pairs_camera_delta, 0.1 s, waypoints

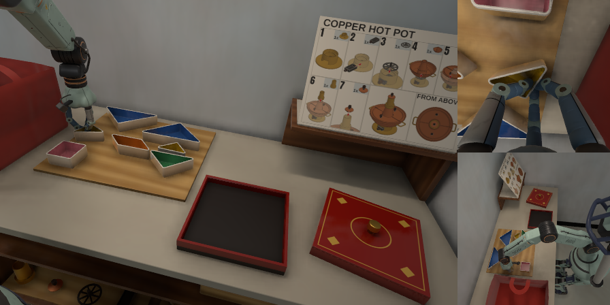R -472 -80 913, -11 82 56, -81 -40 43, 0, tips 0 -9 146, 5 4 145, -5 4 146. Base. Camera 528, 10 -83 -55

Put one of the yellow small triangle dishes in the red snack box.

position x=+0 y=+0 z=+0 grip=+43 thumb thumb_x=+0 thumb_y=+30 thumb_z=-23 index index_x=-34 index_y=-21 index_z=-36 middle middle_x=+34 middle_y=-21 middle_z=-37 | base forward=+0 left=+0 turn_left=+0.0
